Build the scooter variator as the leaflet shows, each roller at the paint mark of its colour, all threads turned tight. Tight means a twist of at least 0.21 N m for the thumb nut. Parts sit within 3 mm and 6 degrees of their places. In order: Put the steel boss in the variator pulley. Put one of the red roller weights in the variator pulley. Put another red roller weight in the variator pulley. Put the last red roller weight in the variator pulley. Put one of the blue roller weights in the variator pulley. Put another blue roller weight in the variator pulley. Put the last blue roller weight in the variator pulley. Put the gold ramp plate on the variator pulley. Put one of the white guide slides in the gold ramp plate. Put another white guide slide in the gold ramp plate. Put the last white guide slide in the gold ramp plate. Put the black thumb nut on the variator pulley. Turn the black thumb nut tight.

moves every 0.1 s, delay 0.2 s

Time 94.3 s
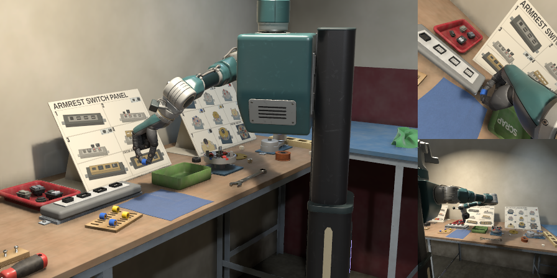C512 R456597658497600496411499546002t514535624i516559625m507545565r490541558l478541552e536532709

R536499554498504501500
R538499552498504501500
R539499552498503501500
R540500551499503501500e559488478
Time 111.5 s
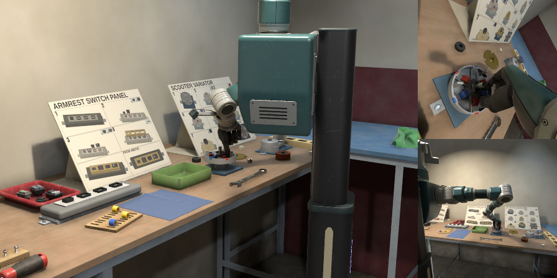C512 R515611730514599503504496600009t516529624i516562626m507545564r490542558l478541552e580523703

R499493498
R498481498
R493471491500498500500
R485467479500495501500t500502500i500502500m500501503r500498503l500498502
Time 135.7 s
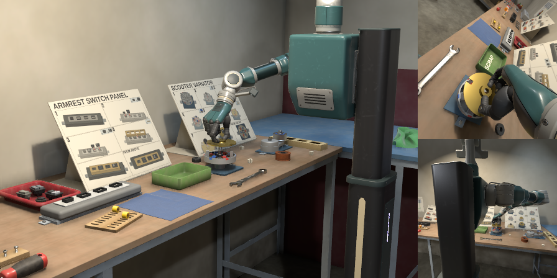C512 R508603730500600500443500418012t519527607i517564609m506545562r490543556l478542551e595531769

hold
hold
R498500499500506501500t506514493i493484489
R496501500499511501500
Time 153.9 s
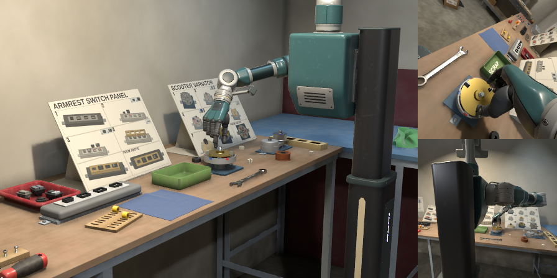C512 R508602730499600501460500408038t515510624i515583625m506543574r490540567l479539559e593535768

R501506498
R501506499
R500506499
R500505499
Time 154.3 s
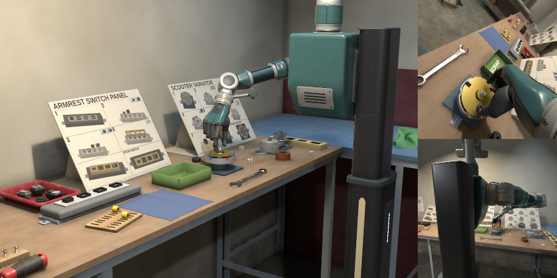C512 R508605730498600501459500409038t515510624i515583625m506543574r490540567l479539559e593536768

R500505498
hold
hold
hold
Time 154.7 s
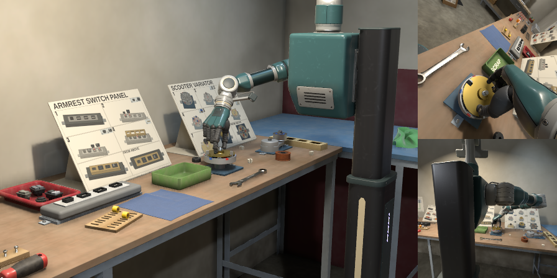C512 R508607730498600501459500409038t515510624i515583625m506543574r490540567l479539559e593537768

hold
R500501499
hold
R501501498
R501501498
hold
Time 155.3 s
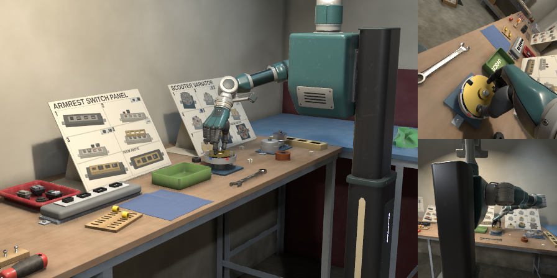C512 R508607730498600501459500409038t515510624i515583625m506543574r490540567l479539559e592537768

R500501499
R500501499501502500500
R500501499501504500500
R500501499500504500500
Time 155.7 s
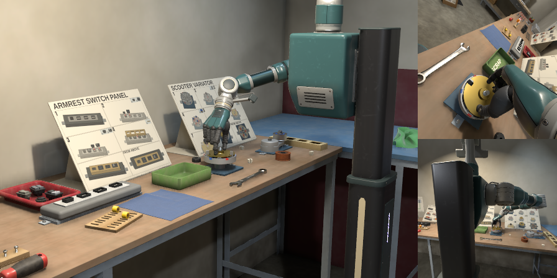C512 R508607730498600501458500409038t515510624i515583625m506543574r490540567l479539559e593537768

R500501499500503500500
Ri500501500
hold
hold
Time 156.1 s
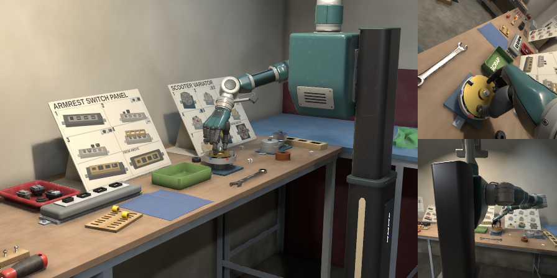C512 R508607730498600501455500411038t515510624i515583625m506543574r490540567l479539559e594537768

R500501499501499500500t501500500
R500501499500496500500
R500500499500494499500
R500500499500494500500
R501500499501495500500
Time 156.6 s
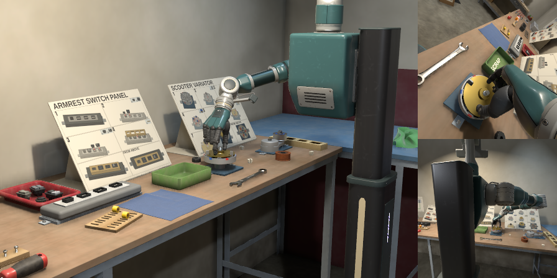C512 R508607730498600501459500409038t516510624i515583625m506543574r490540567l479539559e592538768

Rt499500500
hold
hold
R500501498500501500500
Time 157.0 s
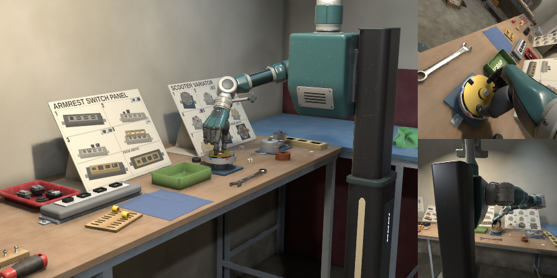C512 R508607730498600501463501407038t515510624i515584625m506543574r490540567l479539559e592538768

R500501498500503500500i500499501
R500501499500505500500
R500501499500505500500
R500501499500504500500t500501500r500500499
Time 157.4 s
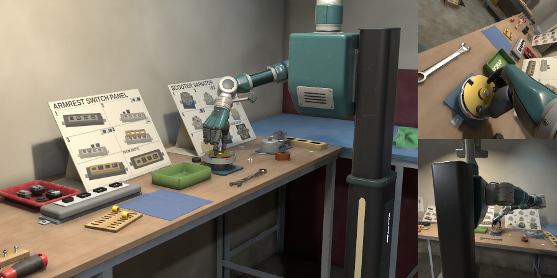C512 R508607730498600501459500409038t515510624i515583626m506543574r490540567l479539559e592538768

Rt500506500i500496499m500500499l500500499
R500501498501501500500t501512499i501490499m500500497r500500497l500500498
Rt501517498i501484498r500500497l500500497
Rt501509499i501490499m500500497r500500497
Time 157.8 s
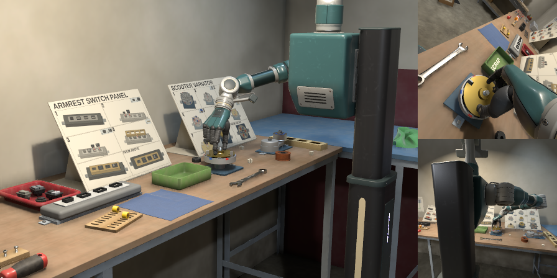C512 R508607730498600501456500410032t515515624i515580625m506543573r490540565l479539559e593538768

Rt500499500i500499500m500500497r500500497l501501497
R501500499500499500500t499492501i499507501m500500503r500500502l500500502
R501500499500497500500t499486501i499514501r500500502l500500502
R500500498500500500500t499487501i499516501r500501503l500499503
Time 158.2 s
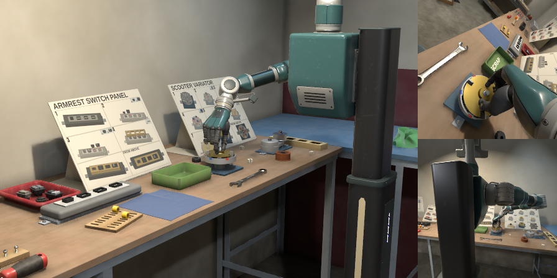C512 R508607730498600501456500410022t516521624i516572625m507543570r490540562l479539556e593538768

Rt500489501i500514500r500500502l500500502
R500500498t500493500i500508499
hold
Rt500500499i499500500
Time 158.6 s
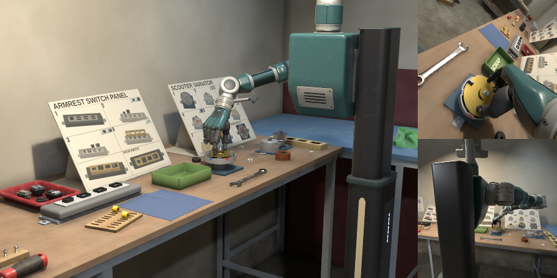C512 R508607730498600501456500410044t515507625i515589625m506543574r490540566l479539559e593538768

Rt500503500i499498500
Rt500504500i500497500
Ri500496500
Ri501496500
Ri500496500
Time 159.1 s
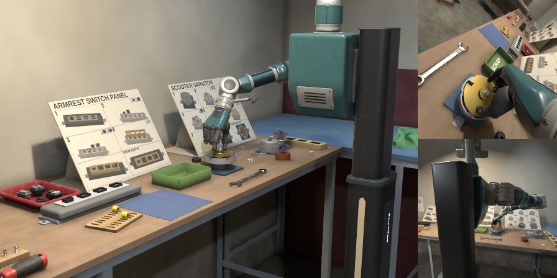C512 R508607730498600501456500410041t515509624i514587625m506543574r490540566l479539560e593538768

R500493499i501496500
R500485499
R499476501
R497471504500501499500i500500501
R495473506
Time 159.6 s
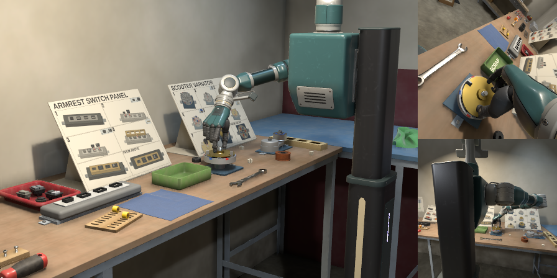C512 R508603730498600501457500410038t515510624i515583625m506543574r490540566l479539560e594536768

R496481506500500499500
R497489504
R499495501500500499500
hold
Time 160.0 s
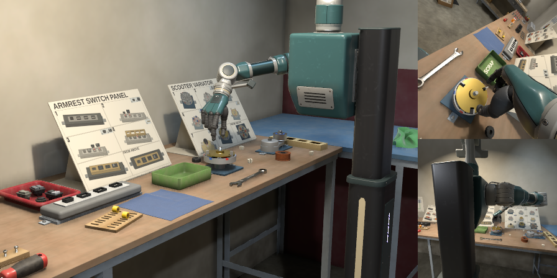C512 R506594732499600501456500410038t515510624i515583626m506543574r490540566l479539560e593533769

hold
hold
hold
R511500505500501500500t500503500i500498499e511498501
R525501513500503500500t500509500i500492499e526497502
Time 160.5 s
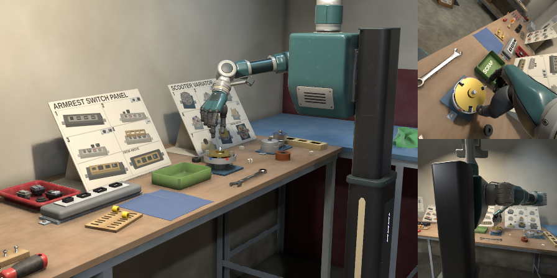C512 R506593733500600501456501410038t515510624i515583626m506543574r490540566l479539560e593533769

R540501521500505500500t500512500i500489500e545496502
R550502526500506500500t500511500i500488500e555498499
R555501530500507500500t500499500i500499500e558496495
R556501531500507500500t501507499i501492499m500500499r500500499l500500499
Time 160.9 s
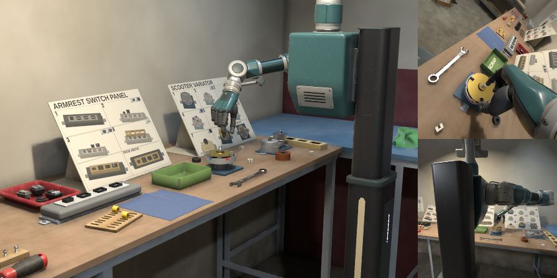C512 R521594742500600501450500413022t515521624i515572626m507543574r490540566l479539560e610531769

R555501530500507500500t501500500i499498500m499500500r499500500l501500500
R556502530499508500500t500504500i499496500
R556502531500507499500t500502500i500498500
R556502532500507499500t501513497i502487497m500500498r500501498l500500498
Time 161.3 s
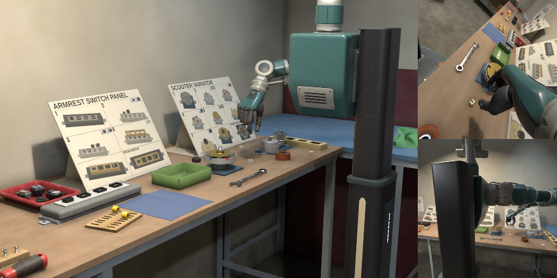C512 R544595755499600500441500419017t515523624i515568625m506543574r490540566l479539559e634529764

R555501531500507500500t500501500i500498500m501500500r501500500l500500501
R556502531500508500500t500507499i500493499m501500499r500500499l500500499
R556502531500507499500t499495502i499507502m500500502r500500501l500500501
R556502531500507499500i499505501
